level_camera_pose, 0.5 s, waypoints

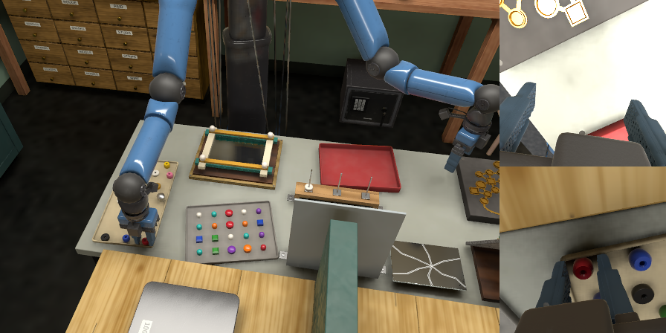R -292 1052 698, 0 100 0, -99 0 16, 31. L 627 941 911, 0 100 0, -71 0 -71, 94. Base. Camera 1078, 0 73 68, 100 0 0
R427763425500600500401500516031 L657735478500600500429500429094 B500500500

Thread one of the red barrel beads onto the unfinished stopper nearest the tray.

R427763424500600500401500516013
